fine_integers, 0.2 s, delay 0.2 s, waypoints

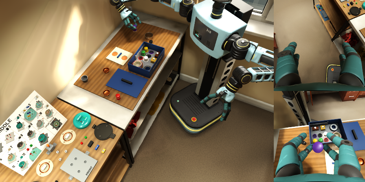R 373 -430 280, -28 65 -71, 92 39 0, 51, tips 19 -41 135, 19 26 134, -19 17 133, -19 -26 132. L 403 416 312, 61 5 -79, 9 -100 0, 112, tips 19 66 131, 19 -66 131, -19 -66 131, -19 66 131. Base. Camera 967 735 1316, -24 -52 -82, -85 51 -7
37307,-42974,28008,-13412,-20230,-5529,5095,1871,-4076,13470,1857,2639,13431,-1857,1745,13268,-1857,-2560,13209,40293,41606,31230,-29436,-1317,-10090,11170,1856,6610,13104,1857,-6613,13102,-1857,-6613,13102,-1857,6614,13101,0,0,0

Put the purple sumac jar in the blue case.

37285,-43025,28043,-13436,-20297,-5509,5104,1871,-4096,13469,1857,2675,13436,-1857,1280,13140,-1857,-2170,13130,40189,41435,31230,-29468,-1274,-10053,11170,1856,6612,13103,1857,-6613,13101,-1857,-6612,13102,-1857,6616,13100,870,1183,-257
